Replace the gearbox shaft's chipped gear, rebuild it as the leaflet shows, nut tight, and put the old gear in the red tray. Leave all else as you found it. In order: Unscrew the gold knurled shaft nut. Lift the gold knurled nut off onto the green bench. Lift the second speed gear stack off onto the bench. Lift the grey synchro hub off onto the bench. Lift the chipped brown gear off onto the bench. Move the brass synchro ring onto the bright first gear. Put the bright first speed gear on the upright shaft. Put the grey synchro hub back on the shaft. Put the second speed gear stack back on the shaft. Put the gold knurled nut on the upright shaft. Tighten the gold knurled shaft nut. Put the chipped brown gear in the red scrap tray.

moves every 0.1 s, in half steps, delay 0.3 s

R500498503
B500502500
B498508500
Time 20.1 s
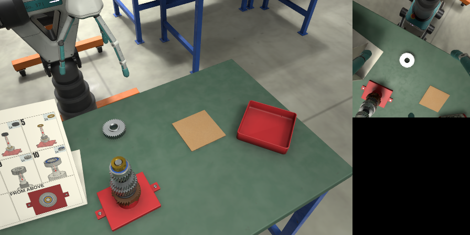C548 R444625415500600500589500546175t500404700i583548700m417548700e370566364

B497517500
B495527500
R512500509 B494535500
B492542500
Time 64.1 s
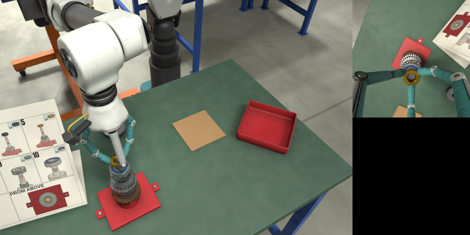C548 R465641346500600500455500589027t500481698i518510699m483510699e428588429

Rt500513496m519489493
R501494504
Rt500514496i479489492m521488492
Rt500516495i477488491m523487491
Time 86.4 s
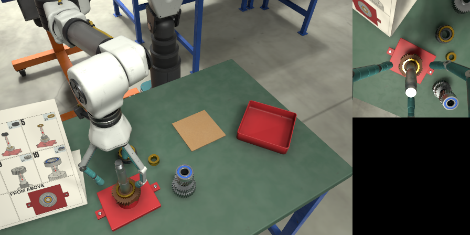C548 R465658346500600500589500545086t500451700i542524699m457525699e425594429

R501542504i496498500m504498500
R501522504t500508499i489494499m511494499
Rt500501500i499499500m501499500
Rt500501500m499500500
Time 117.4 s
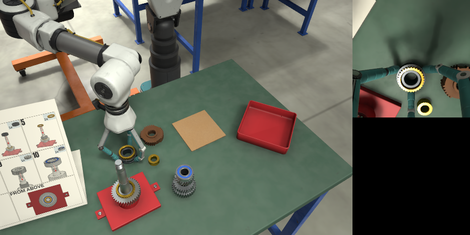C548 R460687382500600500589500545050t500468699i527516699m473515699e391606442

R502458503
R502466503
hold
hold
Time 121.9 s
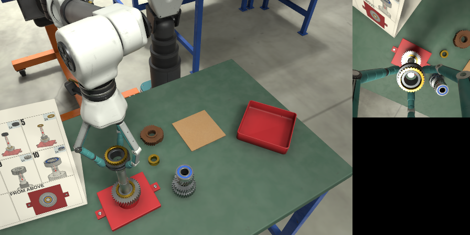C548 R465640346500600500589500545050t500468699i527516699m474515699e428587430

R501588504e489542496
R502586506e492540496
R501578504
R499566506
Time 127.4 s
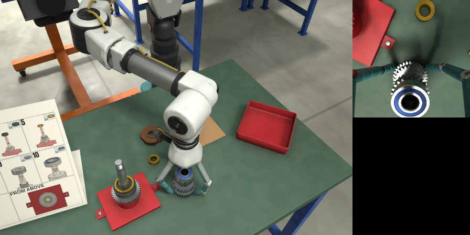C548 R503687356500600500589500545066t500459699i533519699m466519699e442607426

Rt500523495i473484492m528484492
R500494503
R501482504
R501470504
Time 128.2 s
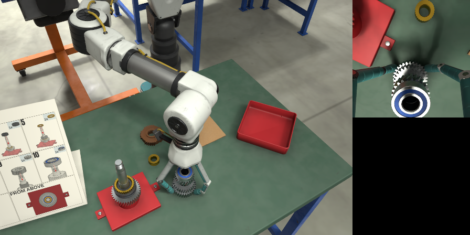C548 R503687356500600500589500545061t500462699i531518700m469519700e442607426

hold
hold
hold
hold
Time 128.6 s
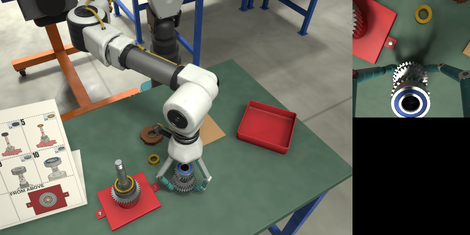C548 R503682356500600500589500545061t500462699i531518700m469519700e441605426

hold
hold
hold
R500488503
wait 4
R499472506
R499452506
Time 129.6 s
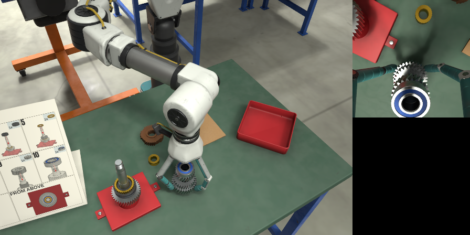C548 R503681355500600500589500545061t500462699i531518700m469519700e442605426

R499418506
R500392507e517454502
R499370506e521444504
R499356506e523440507
R491350502e527440509
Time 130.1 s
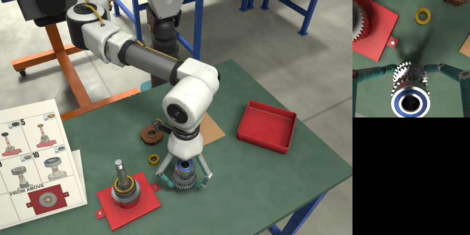C548 R503676355500600500589500545061t500462699i531518700m469519700e441603426

R480350500e524440512
R458356495e520438513
R435370492e507446512
R409396484t500520496i474485492m525483492e493456510
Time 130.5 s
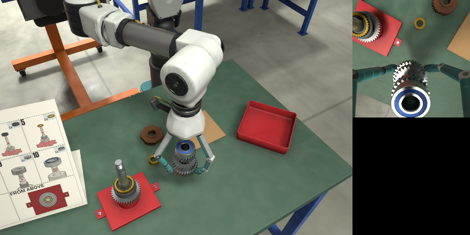C548 R503657355500600500589500545061t500462699i531518700m469519700e443594427

R387426478
R372454475
R366476474
R380494476
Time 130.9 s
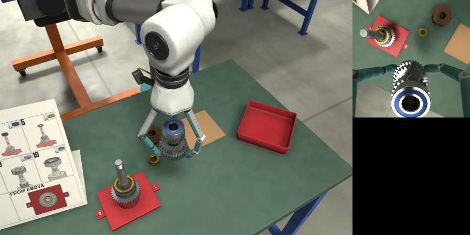C548 R494637353500600500589500545061t500462699i531518699m469519700e443585429

R400506481
R430516491
R458522497
R480518503
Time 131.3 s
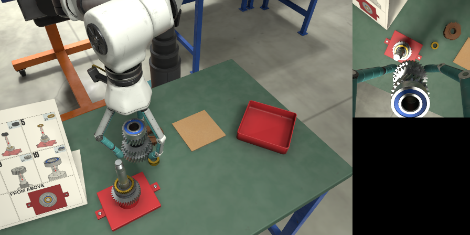C548 R474633348500600500589500545061t500461699i531518699m468518699e434584430

hold
hold
hold
Ri475484492m526485492
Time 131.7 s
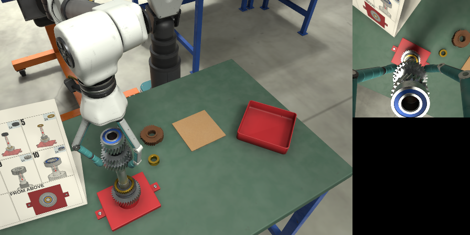C548 R465637346500600500589500545061t500461699i531518699m468518700e429586430

hold
R499492506
R499502506e509502498
R498516507e500508497
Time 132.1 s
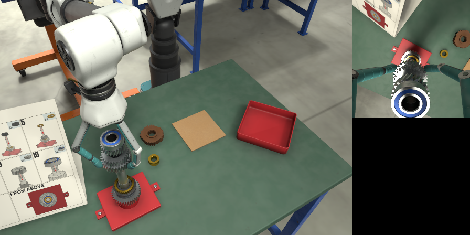C548 R465638346500600500589500545061t500461699i531518699m469518699e429587430

R499536508e492522496
R499552508e486528498
R500562507e489536496
R500568507e491538495
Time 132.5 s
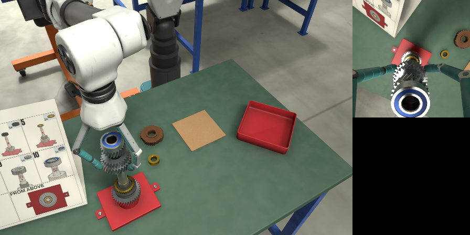C548 R464641346500600500589500545061t500461699i531518699m469518699e428587430

R502570506e492538499
R499572506e495536494
R499558506e498530497
R499546506e502528496
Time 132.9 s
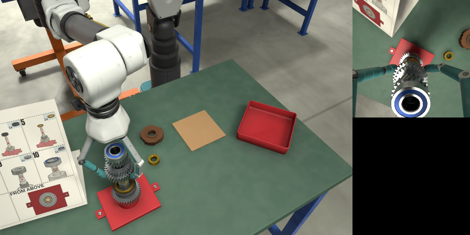C548 R465651346500600500589500545061t500462699i531518699m469519699e424592429

R499534506e505520496
R498526507i474484492m526483492e506518495
Re508510497
hold
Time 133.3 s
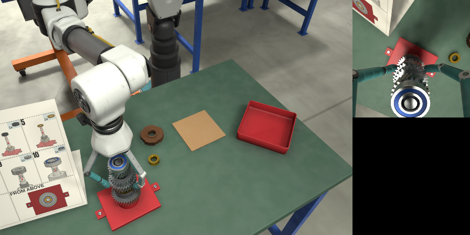C548 R465662346500600500589500545061t500462699i531518699m469519699e422596429

R496494505
hold
hold
R496498505t500510499i487491497m514491497
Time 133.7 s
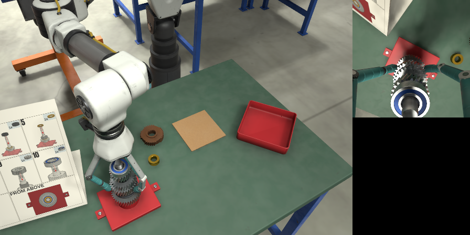C548 R465665346500600500589500545061t500462699i530518699m468518699e422598429

Rt500499500i500500501m500500501
R496496505i501500500m499500500
R498492504t500498500i501501500m499500500
R498478504500496500500t500498500i502500499m499500499
R501460504500492500500t500497500i502501500
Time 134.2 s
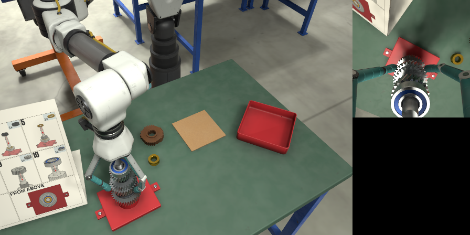C548 R465665346500600500589500545064t500461699i531520700m467520700e422598429

R501430504500482500500t500495500i508503499m495503499
R502406506500476500500i506503500
R504382505500470500500e537450499
R505370509500466500500t500503500i497498500m503498500e541440501
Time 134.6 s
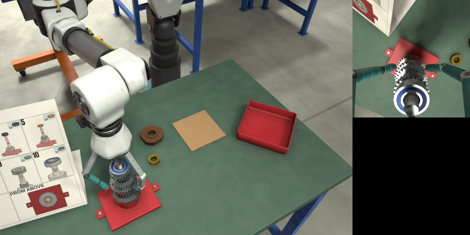C548 R464662346500600500588500547069t500458699i534521700m464520700e422597429

R514374527500464500500t500509500i491494500m509495500
R526390553500462500500t500512500i490494500m510494500
R541424582500462500500t500511500i490494500m510494500
R552458604500462500500t500502500i497498500m503498500
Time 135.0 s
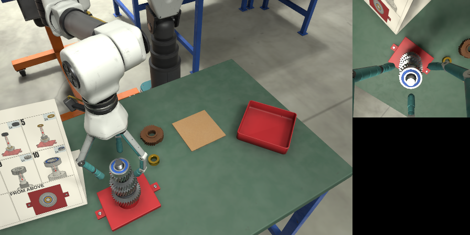C548 R464645346500600500579500561075t500457699i538522699m462522699e425590429

R558494614501462502500t500508499i488493498m511494498
R560524618501462502500t500503500i497498500m503499500e441518515
R553556605501462502500t500505500i494497499m506497499e450530511
R545584589502464499500t500511497i487492496m514492496e458534507
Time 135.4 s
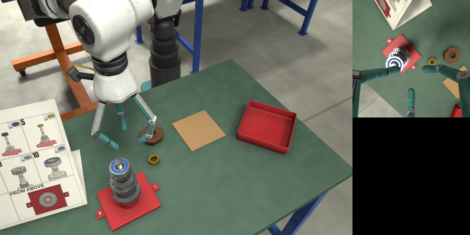C548 R471633358500600499565500576052t500467699i528516699m472516699e421585432

R534606567502464499500t500500501i502501501m499500501
R524622547502464499500
R515630529502462499500i510506503
R507632515502462499500
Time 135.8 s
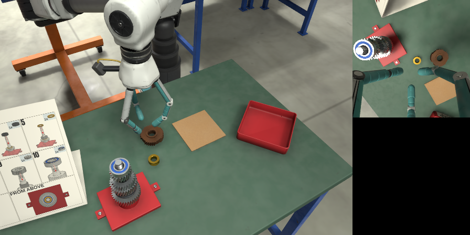C548 R479642374500600499549501587026t500478697i515509697m484509696e412588434

R502626509502464499500
R499616506500468500500e490546500
R501592504500474500500e493536500
R500568503499480498500e499522498
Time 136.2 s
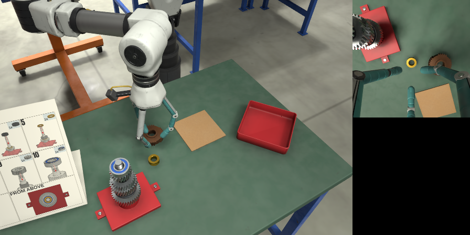C548 R481663378500600500530500595043t500472700i524514700m476514700e408597434

R501538504e497516500
R501518504
hold
hold
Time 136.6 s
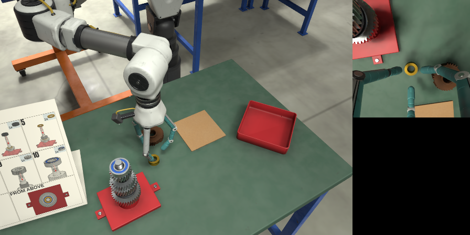C548 R481678378500600500516500599043t500472700i525514700m476514700e407603434

R501498502
hold
R501500502
R500514503
R498530501
R497540502
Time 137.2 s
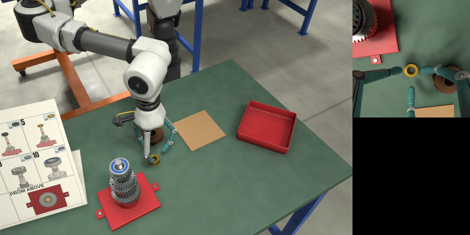C548 R481680378501600500515500599043t500472700i525514700m476514700e407604434

R497540502t500501500i499500500m501500500
R498530504t500506498i494496498m506497498
R500518503498500501500t500501500i498499500m501499500
hold
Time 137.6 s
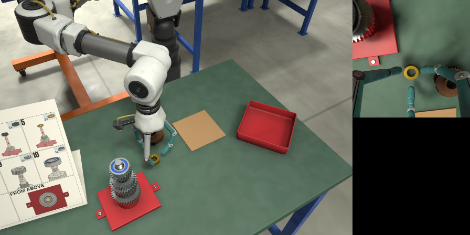C548 R481683378500600500515500599043t500472700i525514700m476514700e407605434

hold
hold
Rt500503500i497499500m502499500
Rt500506500i495497500m504498500
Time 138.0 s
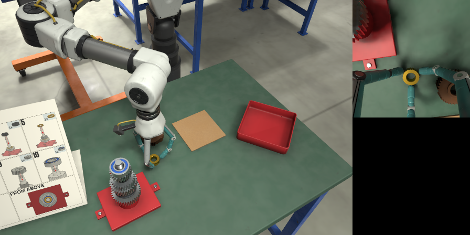C548 R480688378500600500515500599038t500474699i522513699m478512699e406607434

Rm504498500
Rt500506500i496497500m504498500
Rt500501500i500499500m504498500
Rt500504499i495497499m504498499
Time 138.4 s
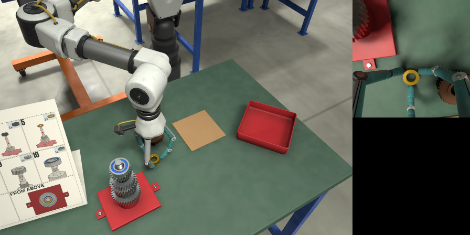C548 R480688378500600500515500599033t500477700i519511700m480511699e407607434

Rt500512496i485491495m514492495
Rt500517494i479488492m518489493
R500494503
R500484503t500515495i481488492m518489493
R500470503t500514496
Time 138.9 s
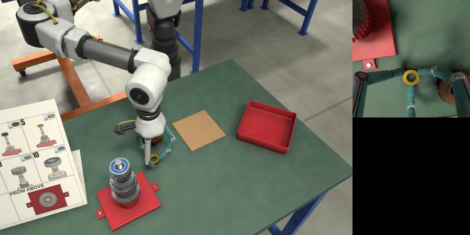C548 R480688378500600500515500599029t500480700i518511700m482510699e407607434

R500462503
R501460504
R502470503
hold
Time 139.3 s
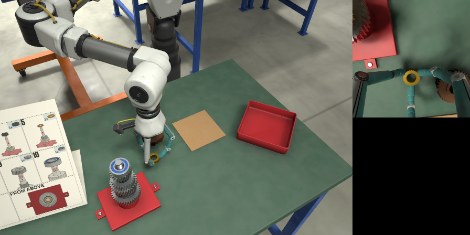C548 R480686378500600500515500599028t500481699i517511699m482510699e406607434

Rt500515495i481486492m520489492
Rt500517495i478485491m523488491
Rt500519493i476483489m525486489
Rt500520493i474483488m526485489
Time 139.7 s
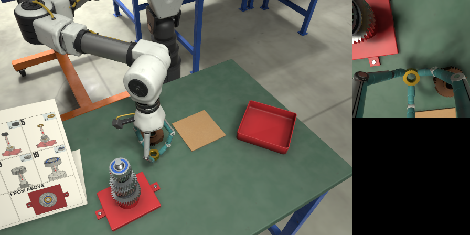C548 R480682378500600500515500599028t500481699i517511699m482510699e406605434

hold
hold
hold
R501498502
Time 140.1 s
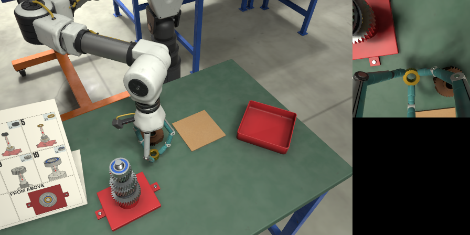C548 R480682378500600500515500599027t500481699i517510699m483510699e406605434

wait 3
R500480503500496500500
R500460503500492500500e504480499
R500428503500484500500
R501404502500478500500
R501382502500472500500
R501370502500468500500
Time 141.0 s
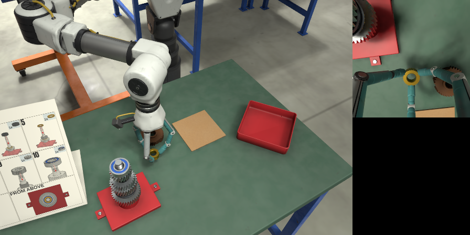C548 R480680378500600500513500599027t500481699i517510699m483510699e406604434

R498362497500466500500
R494360489500466500500e523448497
R485364471501466502500
R476374455501466502500
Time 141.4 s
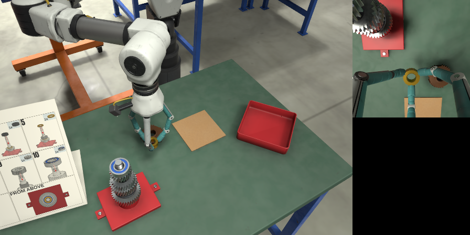C548 R480664378500600500500500600027t500481699i517510699m483510699e407598434

R465396431500466500500
R455422411500466500500
R445452396498468501500
R443478393498468501500
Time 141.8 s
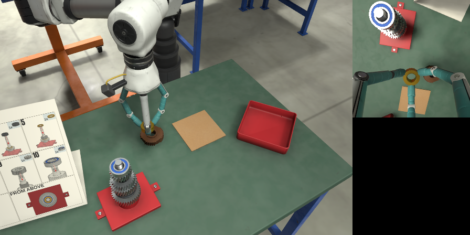C548 R478643374500600500481500598027t500481699i517510699m483510699e411590434

R448498403498474501500
R455512419498480501500
R469524443497488502500
R482530466e531506494
